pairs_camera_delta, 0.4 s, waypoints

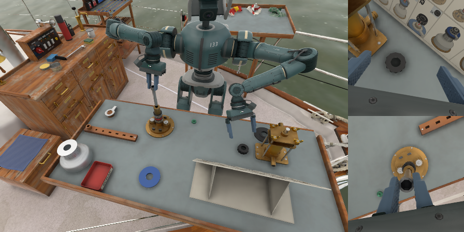R -100 -138 841, -7 82 57, -90 -29 31, 23. L 329 80 857, 21 97 15, -97 23 -13, 110. Base. Camera 1724, -5 -66 -75

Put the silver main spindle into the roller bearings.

R: position x=+0 y=+4 z=+7 grip=-8 | L: position x=+0 y=+0 z=+0 | base forward=+0 left=+0 turn_left=+0.0
